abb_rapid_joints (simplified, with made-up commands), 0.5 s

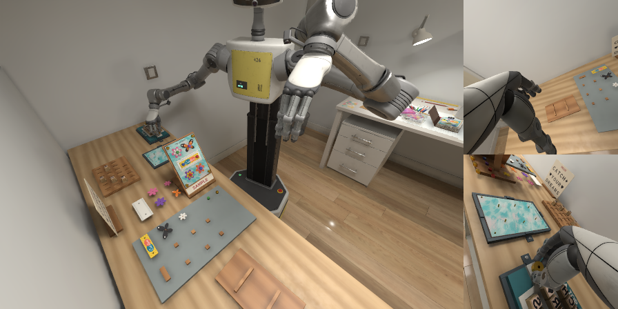R joints -29 51 19 121 66 -60 -16, 370 -543 51, -1 1 -100, 94 33 -1, 17, tips 16 34 134, 26 67 135, 7 67 135, -11 47 60. L joints 55 71 -15 121 73 -103 50, 592 356 474, 0 0 -100, -100 0 0, 104, tips 9 10 133, 25 -112 135, 7 -113 135, -11 -113 131. Torso joints 795. Base. Camera 1015 460 712, -65 -43 -63, -53 85 -4
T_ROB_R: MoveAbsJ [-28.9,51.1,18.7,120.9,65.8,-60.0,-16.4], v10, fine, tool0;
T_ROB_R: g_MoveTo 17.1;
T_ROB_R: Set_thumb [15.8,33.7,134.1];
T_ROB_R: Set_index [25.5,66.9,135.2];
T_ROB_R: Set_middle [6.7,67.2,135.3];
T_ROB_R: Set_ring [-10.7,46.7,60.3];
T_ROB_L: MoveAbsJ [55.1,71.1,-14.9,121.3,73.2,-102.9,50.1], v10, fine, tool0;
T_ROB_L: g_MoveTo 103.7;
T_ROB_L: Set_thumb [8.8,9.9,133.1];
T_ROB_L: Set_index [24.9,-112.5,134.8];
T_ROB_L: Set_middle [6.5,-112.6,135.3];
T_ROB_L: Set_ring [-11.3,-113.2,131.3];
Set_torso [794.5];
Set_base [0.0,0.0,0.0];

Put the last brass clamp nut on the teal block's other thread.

T_ROB_R: MoveAbsJ [-18.3,25.3,14.1,128.0,6.4,-84.5,40.6], v300, fine, tool0;
T_ROB_R: g_MoveTo 2.1;
T_ROB_R: Set_thumb [12.8,44.9,131.0];
T_ROB_R: Set_index [24.6,61.7,133.5];
T_ROB_R: Set_middle [6.6,61.3,133.3];
T_ROB_R: Set_ring [-10.7,46.0,60.7];
T_ROB_L: MoveAbsJ [55.1,71.0,-15.0,121.2,73.0,-102.8,50.0], v10, fine, tool0;
Set_base [0.0,-0.1,0.0];
